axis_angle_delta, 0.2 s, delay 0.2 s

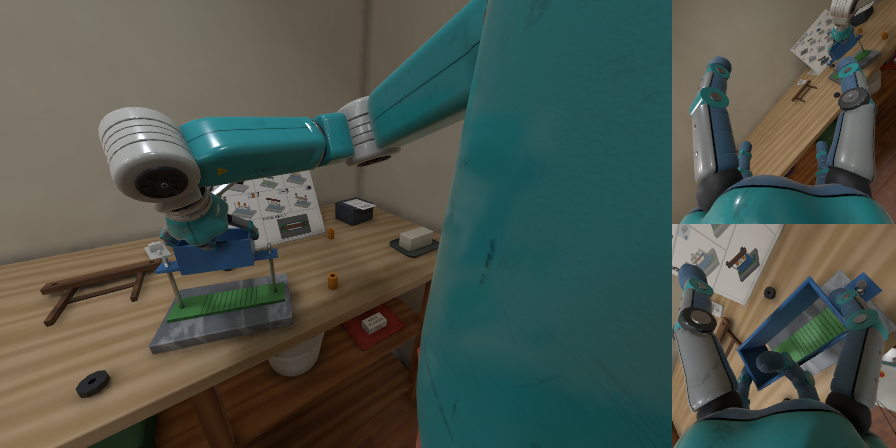R 494 -287 172, 46 -46 -76, -53 54 -65, 59, tips 0 -90 113, 64 0 122, 0 -17 79, -64 0 122. L 343 318 389, 59 -80 -7, -80 -59 5, 126, tips 0 73 123, 73 0 123, 0 -73 123, -73 0 123. Base. Head -60 23. Camera 122 -80 361, 46 -80 -40, -87 -50 0

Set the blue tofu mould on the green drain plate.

right position: 0.1 0.0 -0.6; rotation: 0.49 -0.49 -0.72 0.1; thumb: 0.0 0.0 0.0; index: -1.2 0.0 0.2; middle: 0.0 0.0 0.1; ring: 1.4 0.0 0.2
left position: 0.0 0.0 0.0
base: 0.0 0.0 0.0
head: 0.2 0.1
